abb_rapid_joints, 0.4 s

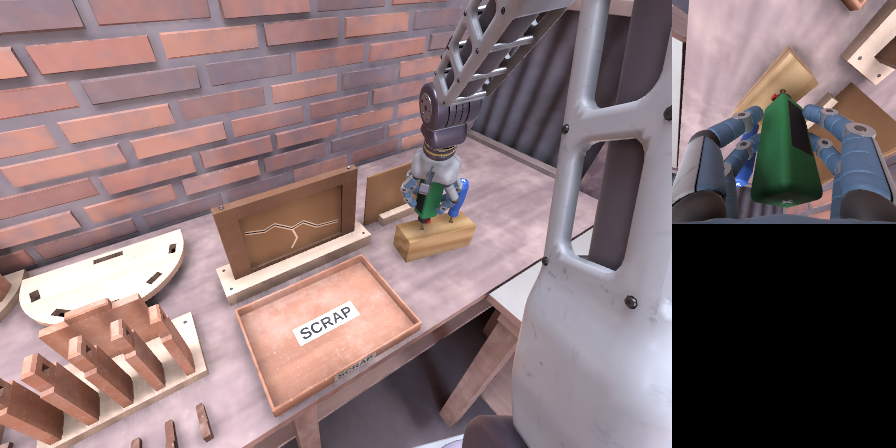R joints 13 22 116 -14 27 -54, 796 -152 162, 22 -17 -96, 61 79 0, 43, tips 18 -30 146, 18 29 146, -18 29 146, -18 -29 146. Torso joints 422. Base. Head -12 41. Camera 289 173 581, 74 -16 -66, -21 -98 0
MoveAbsJ [13.4,22.4,116.1,-14.0,27.5,-53.9], vmax, fine, tool0;
g_MoveTo 43.0;
Set_thumb [18.4,-30.2,146.1];
Set_index [18.4,28.8,146.1];
Set_middle [-18.4,28.8,146.1];
Set_ring [-18.4,-29.2,146.0];
Set_torso [422.4];
Set_base [0.0,0.0,0.0];
Set_head [-11.9,41.2];

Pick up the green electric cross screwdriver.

MoveAbsJ [13.6,22.6,115.1,-12.9,28.6,-56.2], vmax, fine, tool0;
g_MoveTo 30.0;
Set_thumb [18.4,-22.9,146.5];
Set_index [18.4,21.9,146.5];
Set_middle [-18.4,21.9,146.5];
Set_ring [-18.4,-22.8,146.4];
Set_head [-11.8,41.2];
